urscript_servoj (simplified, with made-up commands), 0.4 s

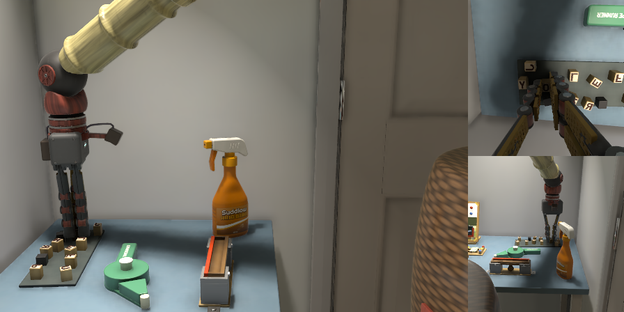R joints 34 49 44 28 0 59 -30, 665 -429 36, -1 1 -100, 7 100 1, 12. Torso joints 127. Base. Camera 542 492 381, -18 -95 -24, -98 19 -1
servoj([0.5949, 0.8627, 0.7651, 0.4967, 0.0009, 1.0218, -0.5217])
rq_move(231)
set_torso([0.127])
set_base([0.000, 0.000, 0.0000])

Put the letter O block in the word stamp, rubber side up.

servoj([0.5944, 0.8459, 0.7657, 0.5050, 0.0009, 1.0295, -0.5212])
rq_move(255)
